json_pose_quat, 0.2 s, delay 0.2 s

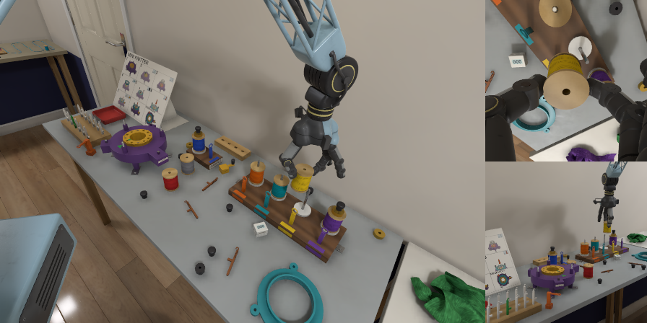R 337 -636 214, 0 -5 -100, 0 -100 5, 41, tips 0 -34 176, 30 96 176, 0 31 178, -30 101 174. Base. Camera -113 -321 645, 75 -22 -63, -22 -97 8
{"arm": {"position": [0.337, -0.636, 0.214], "rotation": [0.023, 1.000, 0.001, -0.002], "gripper": 0.041, "thumb": [0.000, -0.034, 0.176], "index": [0.030, 0.096, 0.176], "middle": [0.000, 0.031, 0.178], "ring": [-0.030, 0.101, 0.174]}, "base": [0.000, 0.000, 0.000]}

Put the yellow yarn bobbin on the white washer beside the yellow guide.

{"arm": {"position": [0.339, -0.678, 0.206], "rotation": [0.026, 1.000, 0.005, 0.001], "gripper": 0.027, "thumb": [0.000, -0.024, 0.174], "index": [0.030, 0.095, 0.177], "middle": [0.000, 0.016, 0.174], "ring": [-0.030, 0.100, 0.174]}}
